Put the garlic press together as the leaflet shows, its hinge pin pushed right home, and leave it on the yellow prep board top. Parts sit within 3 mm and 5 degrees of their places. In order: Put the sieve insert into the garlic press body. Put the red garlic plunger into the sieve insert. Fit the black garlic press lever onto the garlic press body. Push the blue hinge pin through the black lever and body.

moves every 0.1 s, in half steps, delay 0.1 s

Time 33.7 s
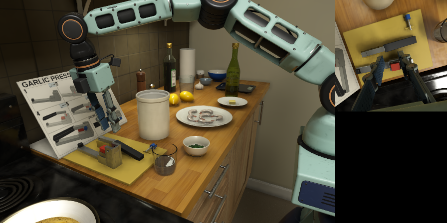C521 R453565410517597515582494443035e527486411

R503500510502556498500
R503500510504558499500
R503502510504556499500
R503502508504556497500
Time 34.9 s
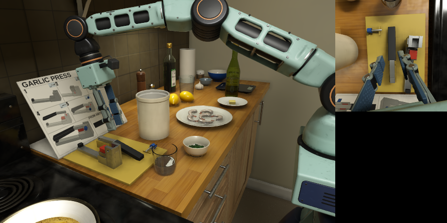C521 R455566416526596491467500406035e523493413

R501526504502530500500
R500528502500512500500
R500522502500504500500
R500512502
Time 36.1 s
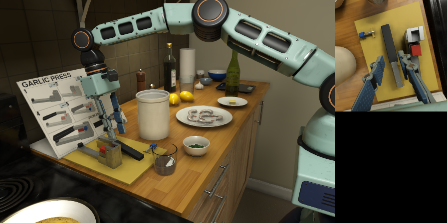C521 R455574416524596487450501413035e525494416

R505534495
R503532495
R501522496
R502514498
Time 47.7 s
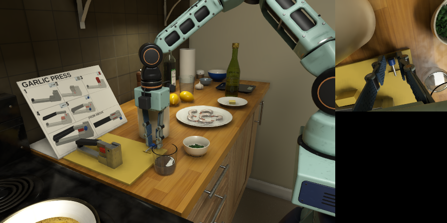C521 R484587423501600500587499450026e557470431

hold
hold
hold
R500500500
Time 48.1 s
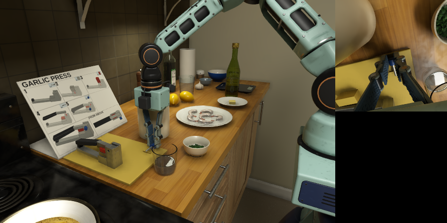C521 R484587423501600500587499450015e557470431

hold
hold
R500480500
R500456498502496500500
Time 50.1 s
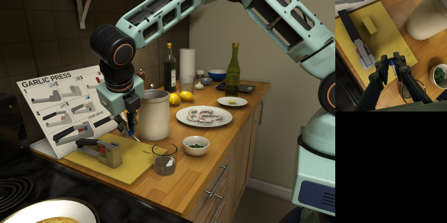C521 R467566403494585552568465565015e539470409

R478500471519448489500
R478498473519450489500e492504487
R478498471519448489500
R476500471519450489500
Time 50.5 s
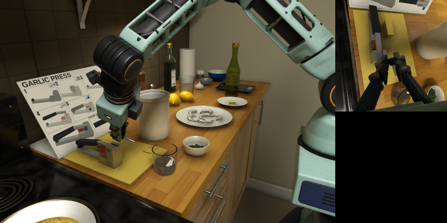C521 R462566396480578559535449579015e537470404

R478500471519450489500
R477500469518448487500
R478500471519450489500
R478500471519450489500e500498500
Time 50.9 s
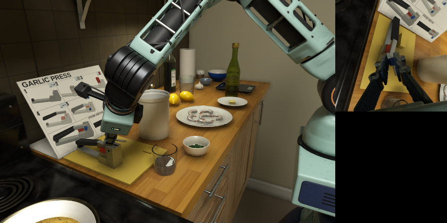C521 R457566390464572559498436577015e536470401

R478500471518450487500e503498504
R478500471518450487500e505496503
R478504471519450489500e507496503
R480512473517450489500e505498507
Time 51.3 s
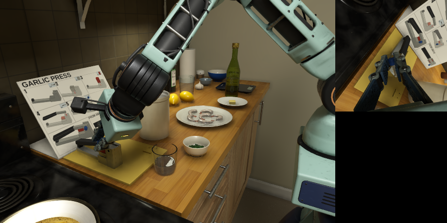C521 R452566383449568552465428560015e536469401

R485532480515456490500e497506510
R490544489511464492500e490514512
R497542496507480495500e487516510
R502530502
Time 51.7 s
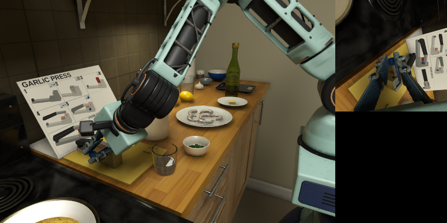C521 R449573380439567542445426538015e536471402

R502518502500498500500
R500510502
hold
hold
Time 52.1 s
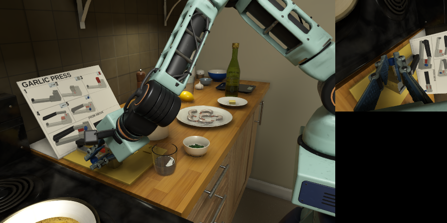C521 R449577380438567542444426537015e534473403

hold
R502500502
R503498506498500500500
R503498510
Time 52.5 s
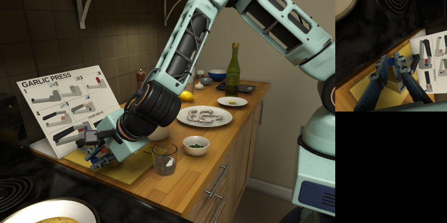C521 R449577380438567541444426537015e534473403

R503498510496498503500
R503498508
R503498510
R505500509
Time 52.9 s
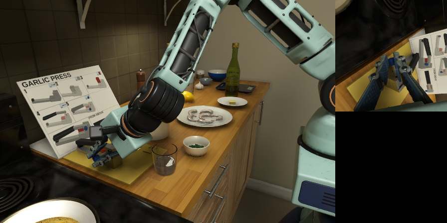C521 R450576382437567540445426538015e536471405

R505500509
R507500509
R505500509
R505500509
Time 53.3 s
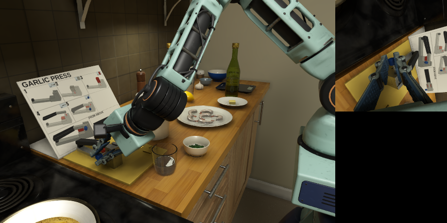C521 R451576384437567540445426538015e537470406

R506500511
R507500509
R507500509
R505500507
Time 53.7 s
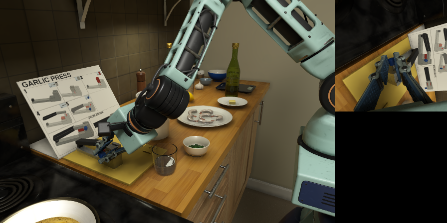C521 R453576387437567540445426538015e539469407

R505502509
R505502509
R507500509
R508500511
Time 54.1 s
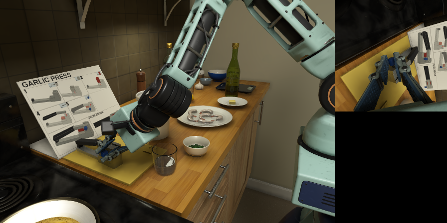C521 R454576388437567540445426538015e540469407

R505500509
R503500506
hold
hold
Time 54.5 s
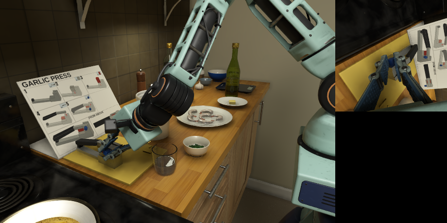C521 R455576390437567540445426538015e541468408

R500500502500500500511
Re499504508
hold
hold
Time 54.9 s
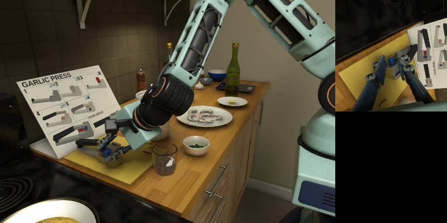C521 R455576390437567540445426538026e541468409

R500500498
hold
hold
R509488491
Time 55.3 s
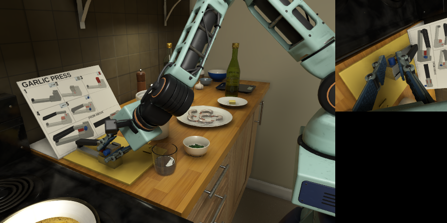C521 R455576390437567540445426538026e541468409

R520474483
R536454483
R547442489
R549440493
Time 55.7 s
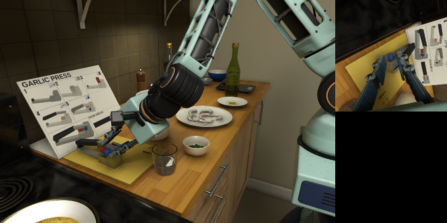C521 R461569387437567539445426538026e546463406

R544448496e570454480
R532464497e551470487
R520478499
R510488499
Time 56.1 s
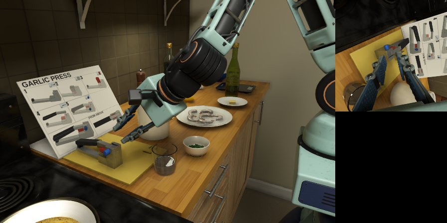C521 R469559386437567539445426538026e560453402

R504492499
hold
hold
R500500500
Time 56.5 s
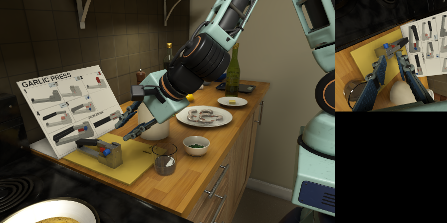C521 R470558386437567540445426538026e563451400

hold
hold
hold
hold
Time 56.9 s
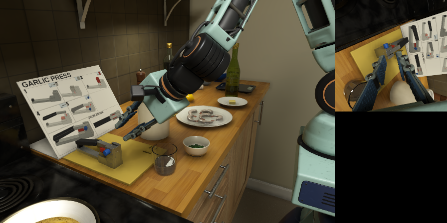C521 R470558386437567540445426538026e563451400

hold
hold
hold
hold
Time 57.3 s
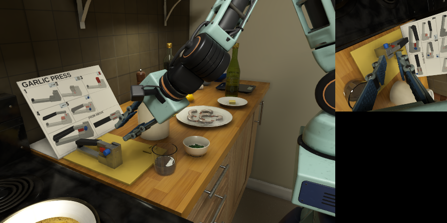C521 R470558386437567540445426538026e563451400

hold
hold
hold
hold
